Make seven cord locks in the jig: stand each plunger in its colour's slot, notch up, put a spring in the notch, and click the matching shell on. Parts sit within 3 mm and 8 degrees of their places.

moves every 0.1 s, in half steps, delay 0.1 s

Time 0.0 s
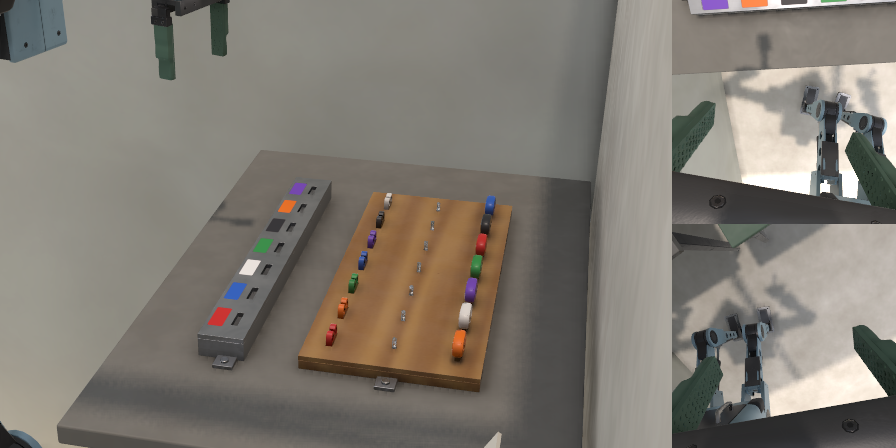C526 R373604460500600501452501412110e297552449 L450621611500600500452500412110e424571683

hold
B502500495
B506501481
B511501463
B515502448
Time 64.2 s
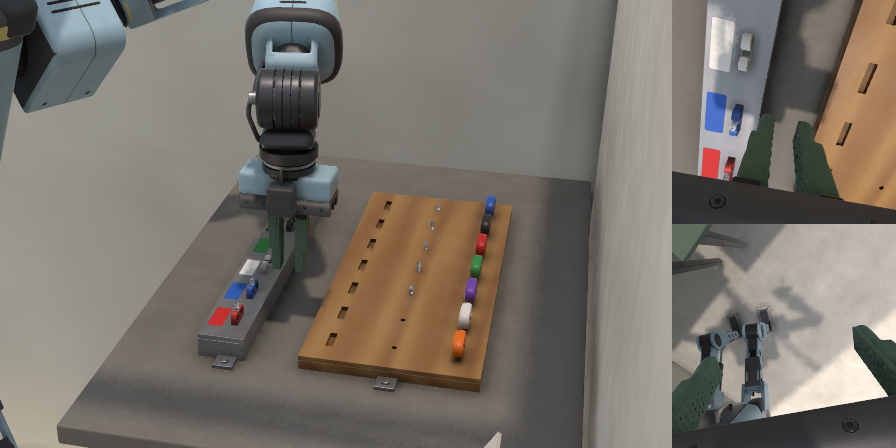C526 R350604449500600501428501431110e274553460 L490667553499600500598501479018e481580623

L612500513
L612500513e509518489
L608504512e510518483
L588516512e512516475
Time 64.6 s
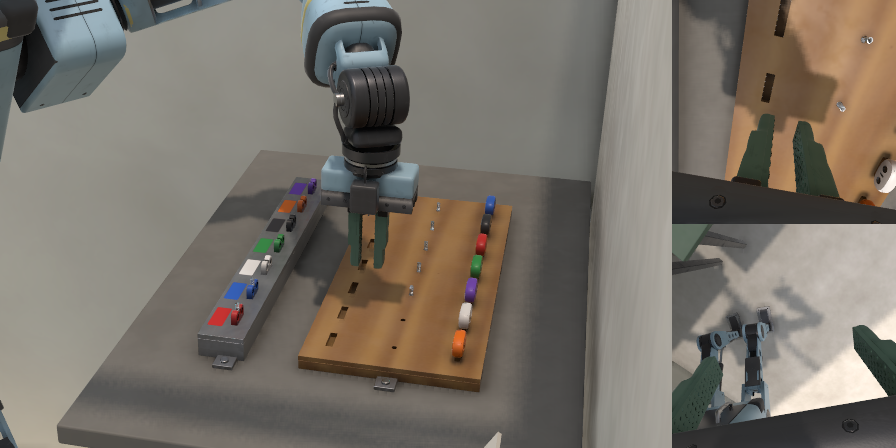C526 R350604449501600501428501431110e274553460 L514667555499600500598501479018e483584620

L563524508e510512475
L532526503
L510518499
L500512500
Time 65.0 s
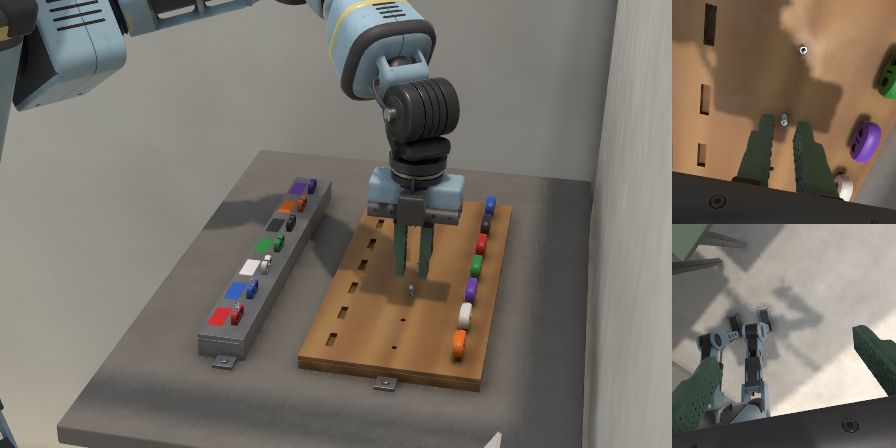C526 R350604449500600501428501431110e274552460 L523672556499600500598501479018e485586616

hold
L500502500
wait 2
L500508500
L500514500
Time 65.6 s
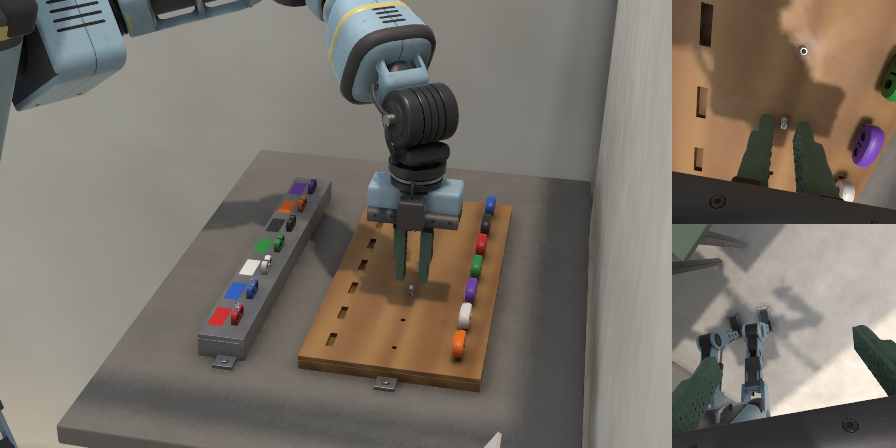C526 R350604449500600501428501431110e274552460 L523673556499600500598501479018e485586615

L500516500
L500512500
L500508500
hold
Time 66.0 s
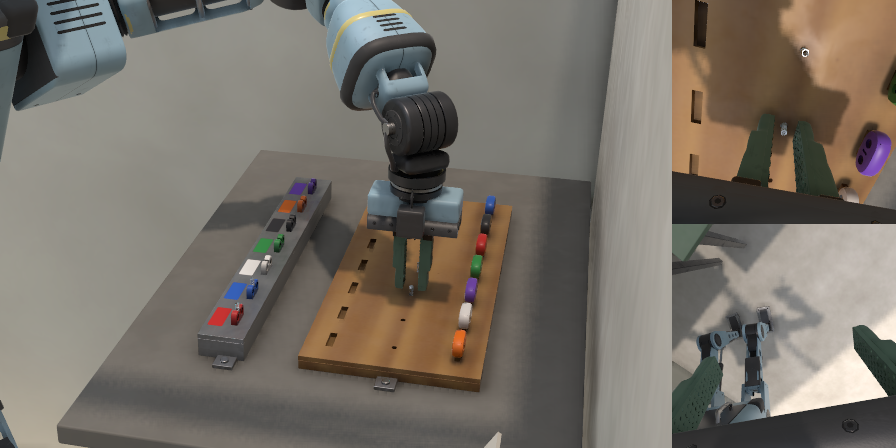C526 R350604449500600501428501431110e274552460 L523676556499600500598501479018e485587615

hold
L500500500500500500482
hold
hold
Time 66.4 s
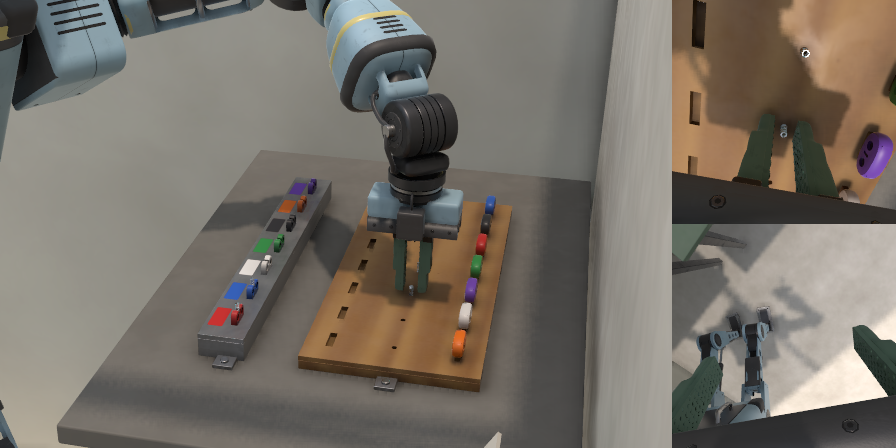C526 R350604449500600501428501431110e274552460 L523676556499600500598501479005e485587615

hold
L500498500
L500488500
L498474500
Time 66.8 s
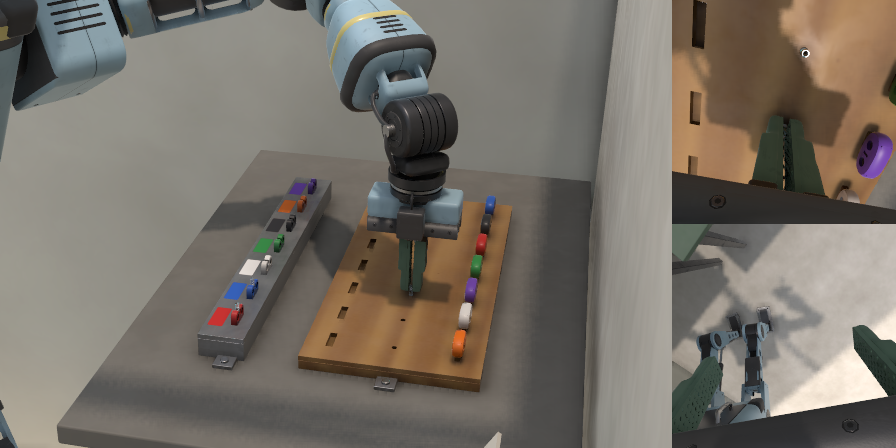C526 R350604449500600501428501431110e274552460 L523675556499600500598501479004e485587615

L486454503
L467442507
L435454512
L407476519
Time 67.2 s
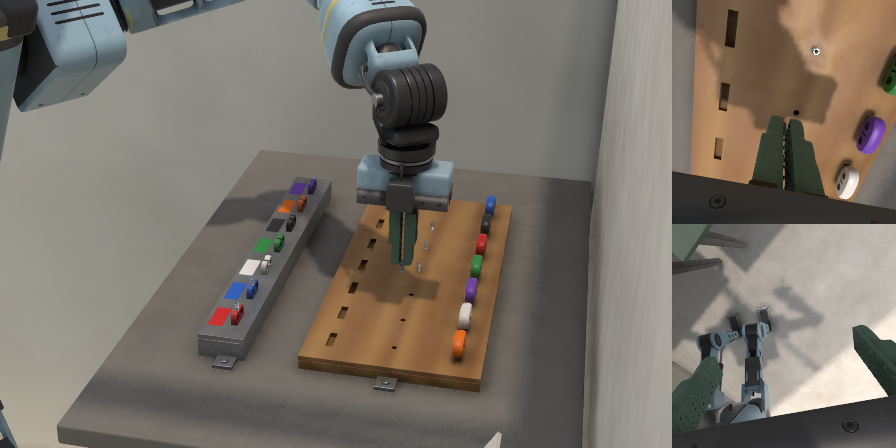C526 R350604449500600501428501431110e274552460 L515665558500600500598500479004e482583622

L394492524e478514566
L390498525
L390500525
L392500523
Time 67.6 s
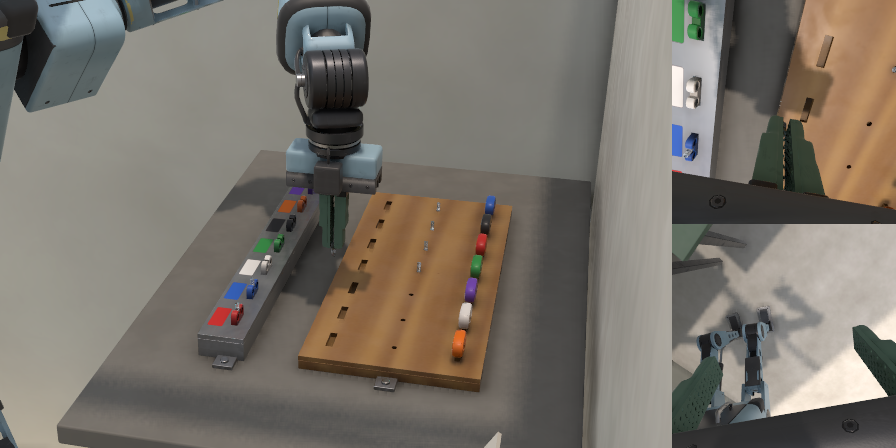C526 R350604449500600501428501431110e274553460 L489664564500600500598500479004e477587636

L407502519
L427506515
L461512510
L488516503
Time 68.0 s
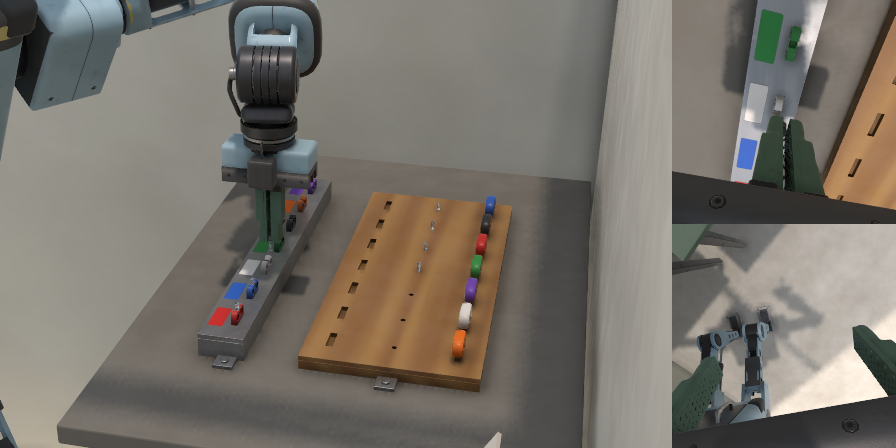C526 R350604449500600501428501431110e274553460 L477665567500600500598500479004e475592642

L500514500
hold
L500502500
hold
hold
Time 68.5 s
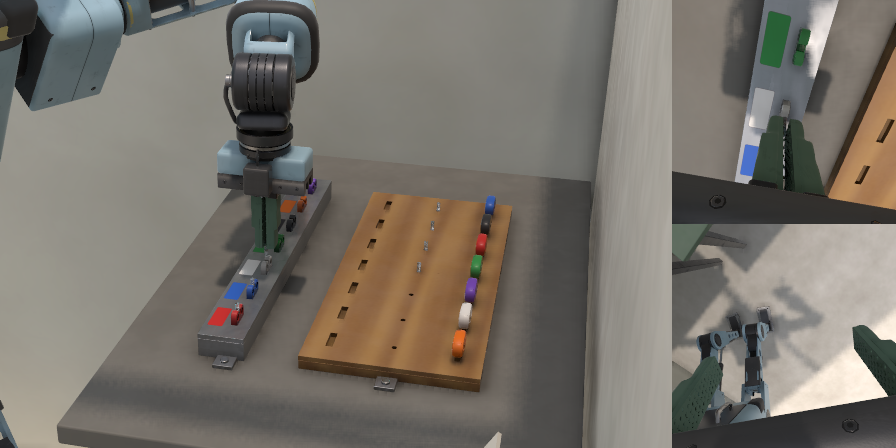C526 R350604449500600501428501431110e274552460 L477667567500600500598501479004e476592641

hold
L500502500
L500506500
L500508500
L500510500
L500510500
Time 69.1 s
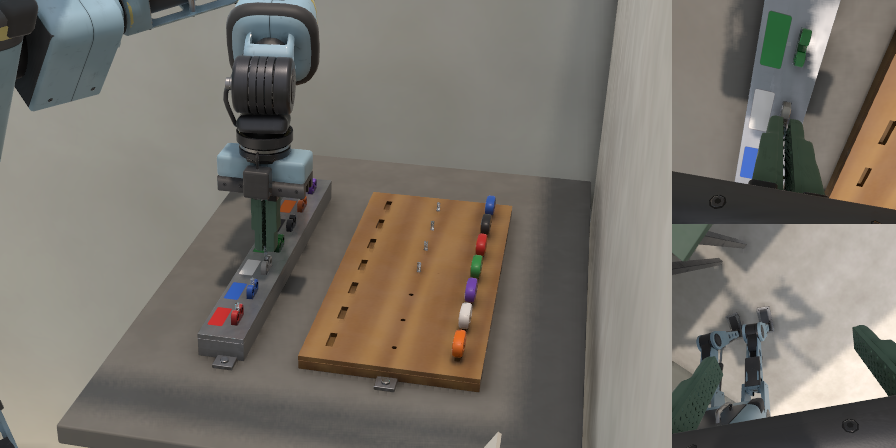C526 R350604449500600501428501431110e274552460 L477668567499600501598501479004e476591641

L500510500
L500510500
L500510500
hold
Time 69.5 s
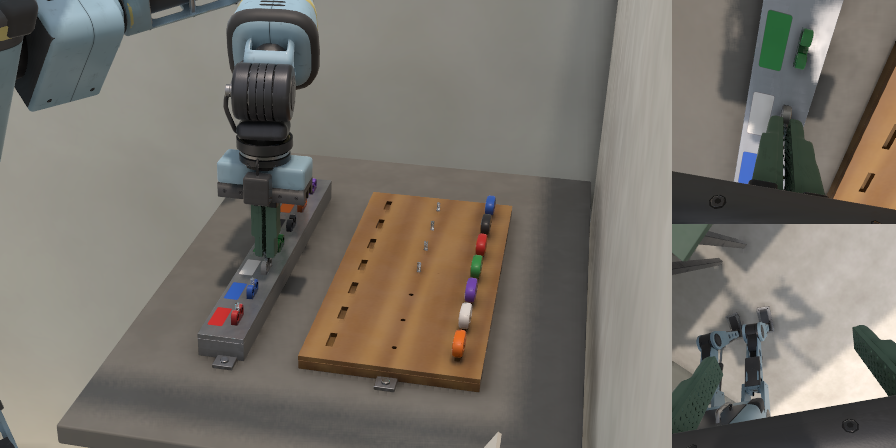C526 R350604449500600501428501431110e274552460 L477670567499600500598501479004e476591640

hold
hold
L500500500500500500514
hold
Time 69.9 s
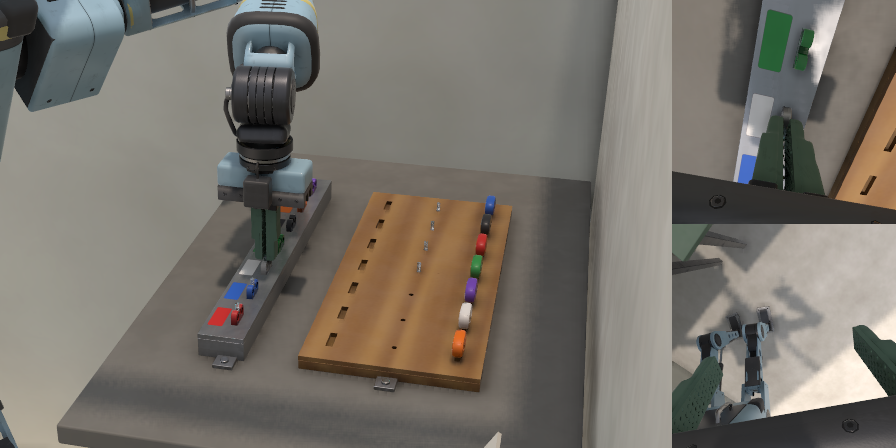C526 R350604449500600501428501431110e274552460 L477671567500600500598501479004e476591640

hold
hold
hold
L500494500
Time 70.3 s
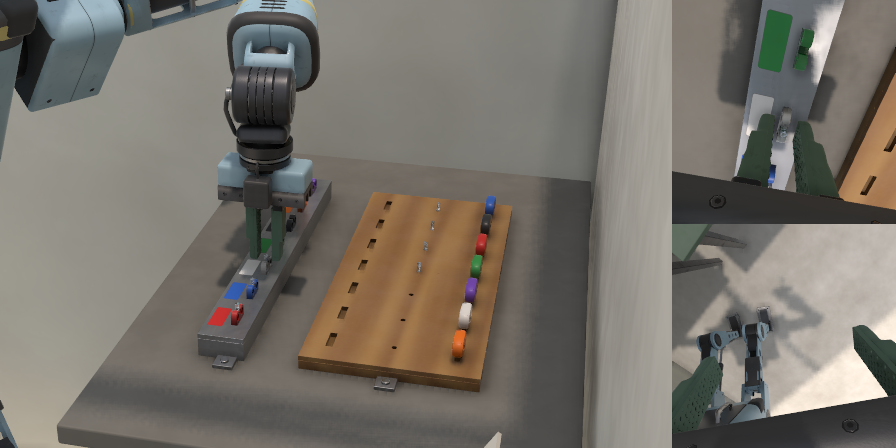C526 R350604449500600501428501431110e274552460 L477671567499600501598501479018e476591640

L500486500
L518482502
L547482505
L575488509
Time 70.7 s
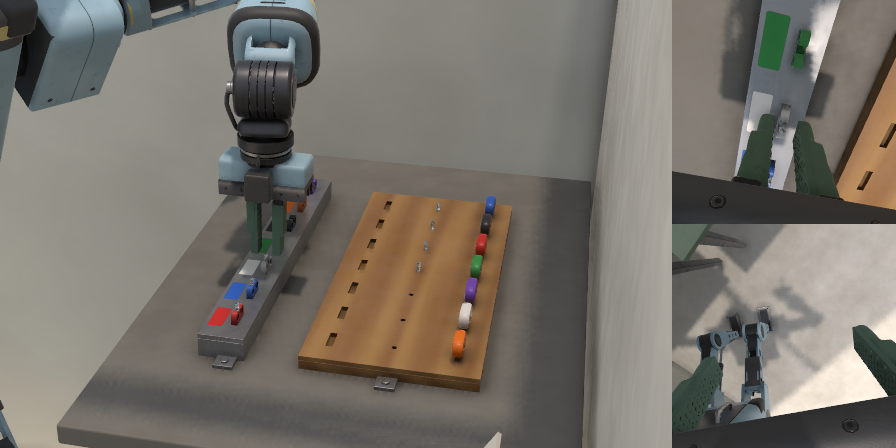C526 R350604449500600501428501431110e274553460 L479668567500600500598501479018e475592641

L597496511
L610500511e507498489
L614500513e510492481
L612502515e515480466
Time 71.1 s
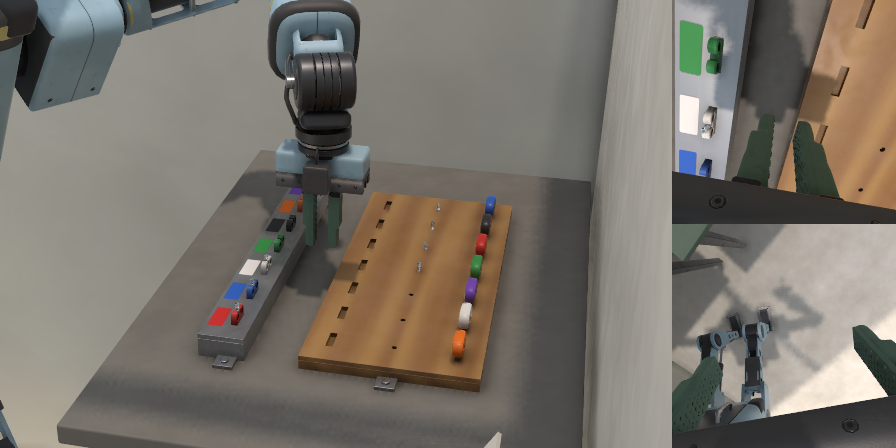C526 R350604449500600501428501431110e274553460 L501667569499600500598501479018e477591639

L612502513e518478458
L595510511
L575522507
L545526506
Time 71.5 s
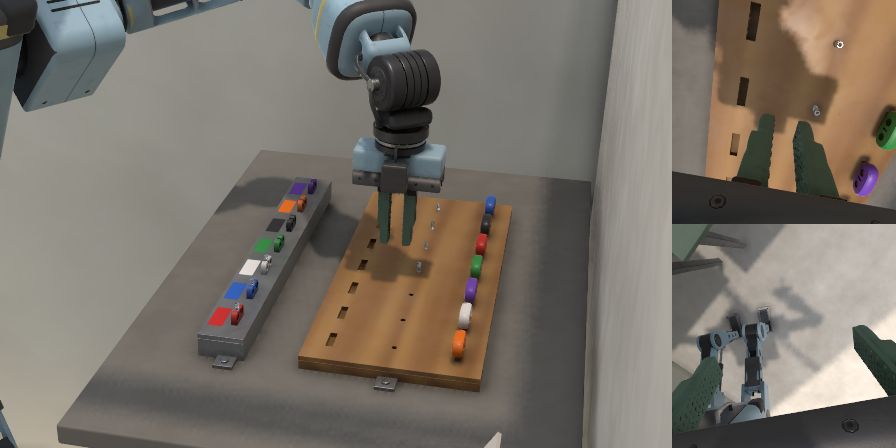C526 R350604449500600501428501431110e274552460 L524669572499600500598501479018e481588630

L518522502
L502514500
L498508500
hold
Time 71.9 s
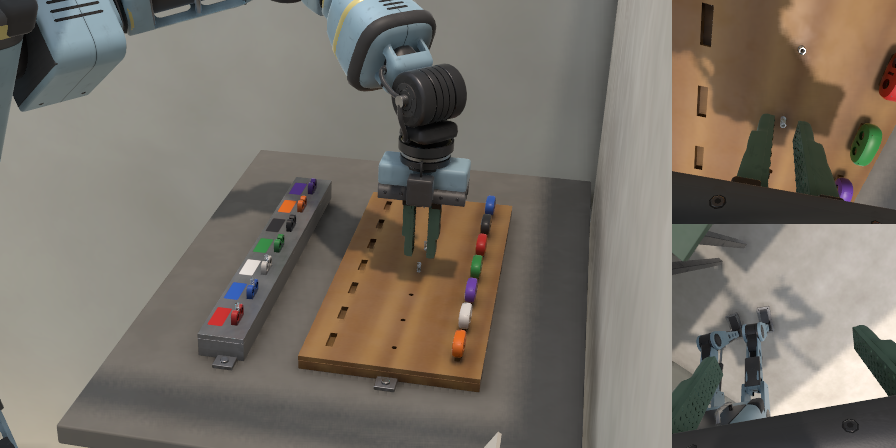C526 R350604449500600501428501431110e274552460 L526672572499600500598501479018e482588628

hold
hold
L500508500
L500514498
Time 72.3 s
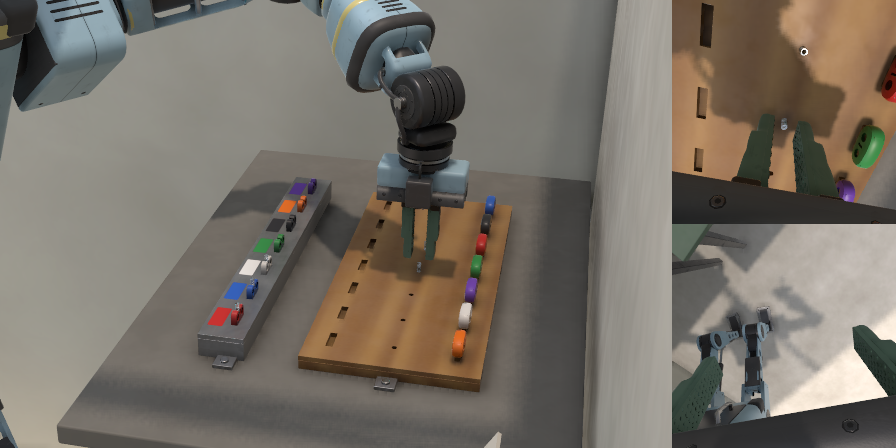C526 R350604449500600501428501431110e274552460 L526673572499600500598501479018e482589627

L500514498
L500510500
L500508500
hold
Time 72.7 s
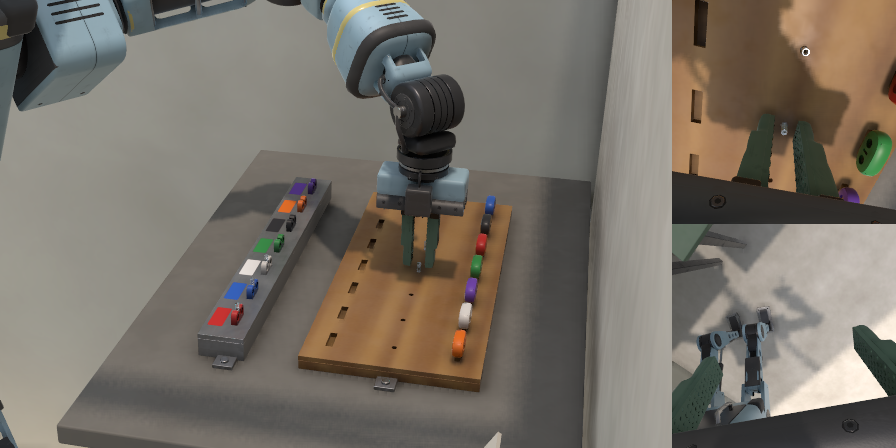C526 R350604449500600501428501431110e274552460 L526676572499600500598501479018e482589626

L500502500
L500500500498498500482
hold
L500500500500500500500
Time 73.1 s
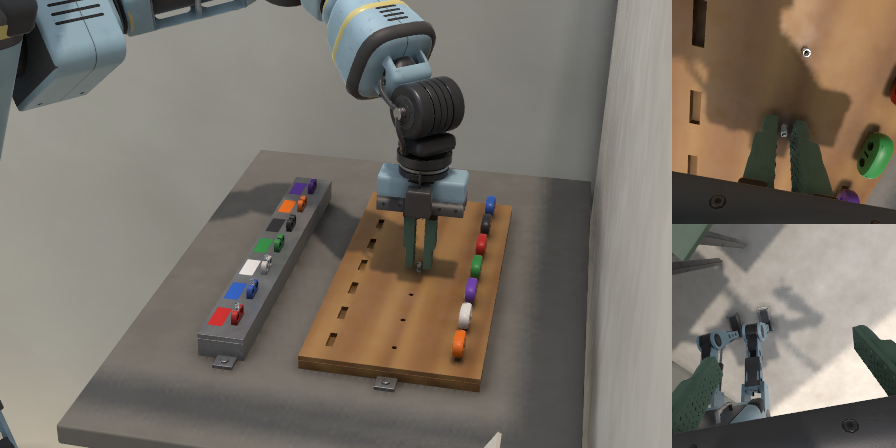C526 R350604449500600501428501431110e274552460 L526676572499600499598501480004e482589627

hold
L500498500
L500488500
L498474500
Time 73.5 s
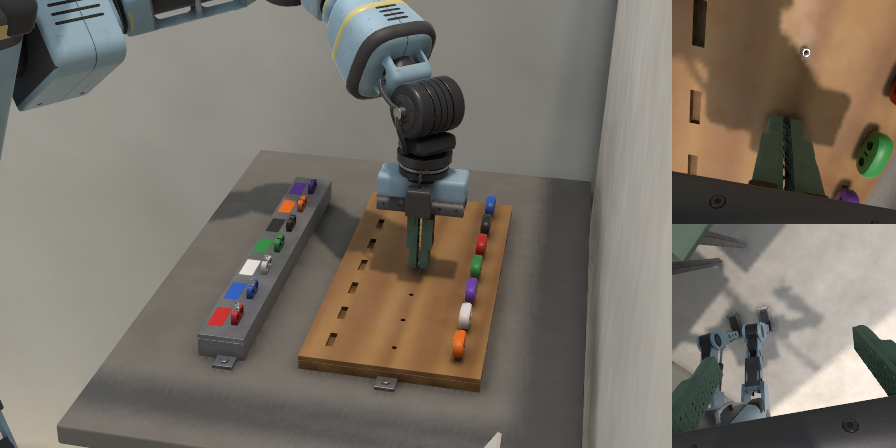C526 R350604449500600501428501431110e274552460 L526675572499600499598501480004e482589627

L486454503
L469442507
L435454514
L406476521
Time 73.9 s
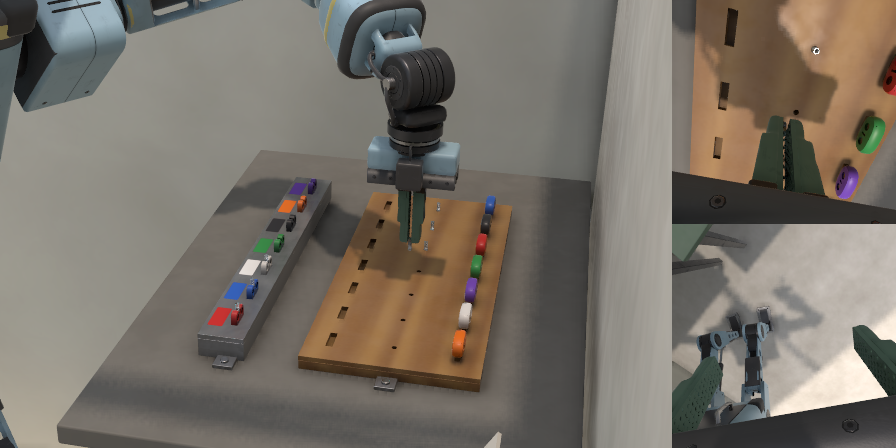C526 R350604449500600501428501431110e274552460 L516664574500600499598500479004e478588636

L392490525e462574582
L390498523e459604574
L390502523
L392500523
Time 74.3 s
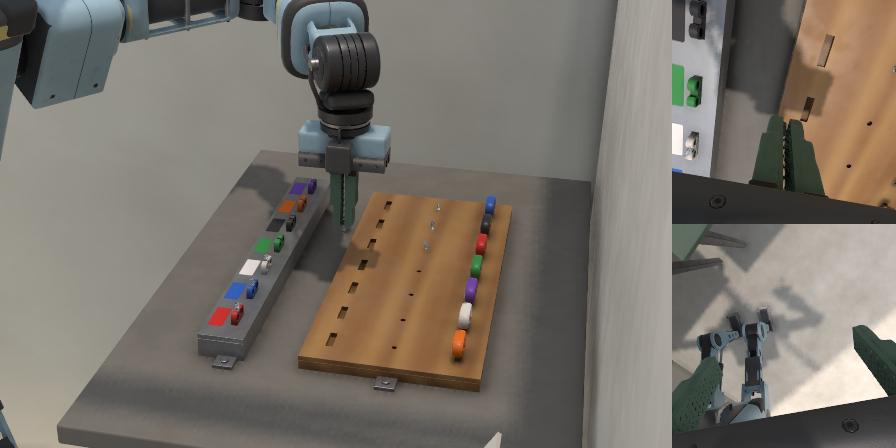C526 R350604449500600501428501431110e274552460 L493663579500600499598500479004e469609652

L406502521
L428508519502498502500
L459514512
L486516503
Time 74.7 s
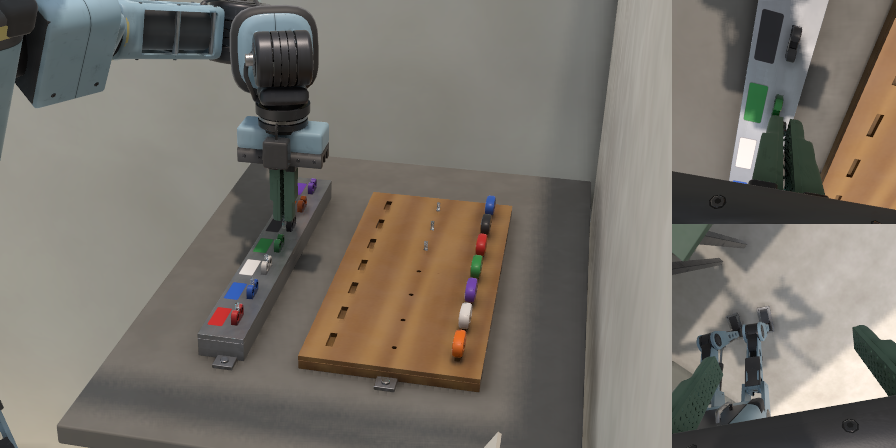C526 R350604449501600501428501431110e274552460 L480665583500600500598500480004e462624656

L498512500
L500506500
hold
hold
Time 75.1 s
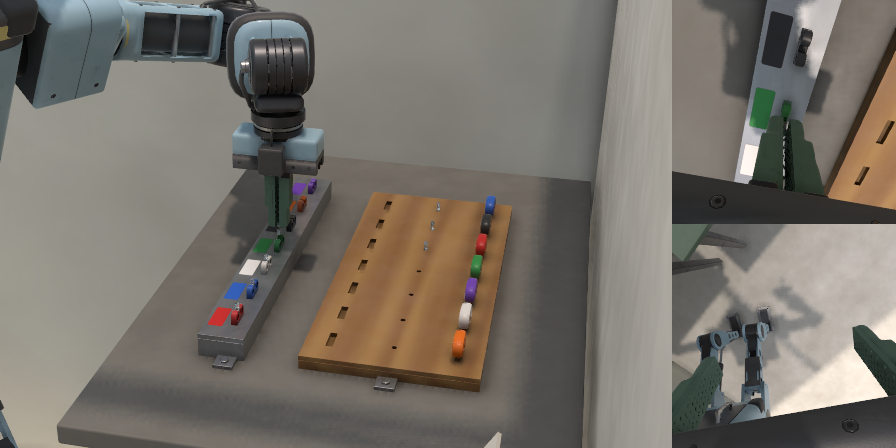C526 R350604449500600501428501431110e274552460 L480667583500600500598501480004e462625656

hold
L500504500
L500506500
L500508500
L500510500
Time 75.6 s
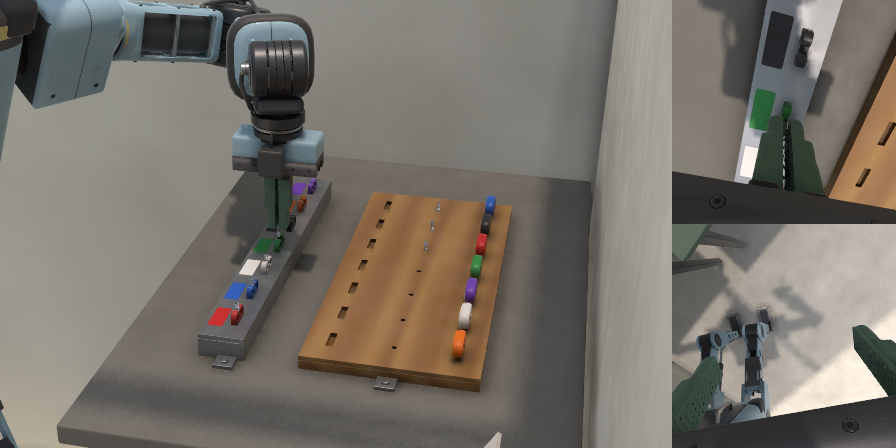C526 R350604449500600501428501431110e274552460 L480668583499600500598501480004e462625657

L500512500
L500512500
L500510500
L500508500
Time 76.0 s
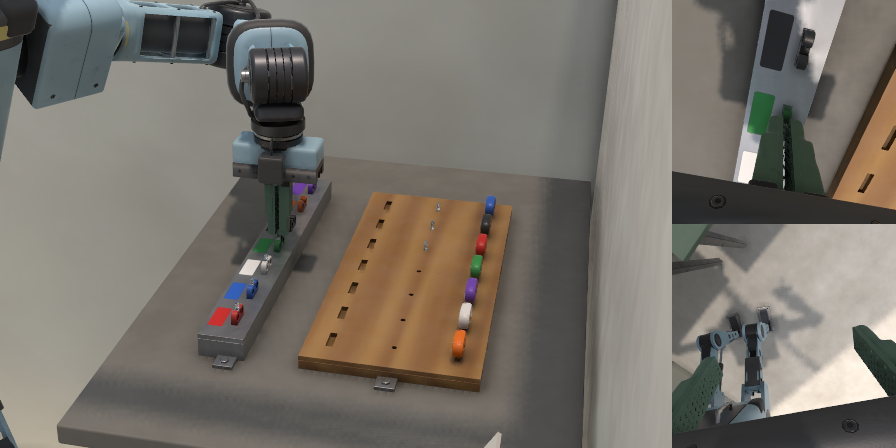C526 R350604449500600501428501431110e274552460 L480670582499600500598501480004e461625657

L500506500
hold
hold
hold
